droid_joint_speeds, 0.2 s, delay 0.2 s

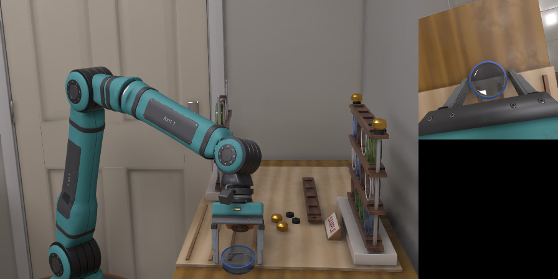R joints 24 12 94 -18 63 -119, 729 -358 26, 7 -33 -94, -98 -21 0, 85. Camera 1047 -1423 560, -32 92 -23, 95 33 -3

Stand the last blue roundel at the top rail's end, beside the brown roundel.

[0.00, 0.00, 0.00, -0.02, -0.01, 0.01, 0.66]
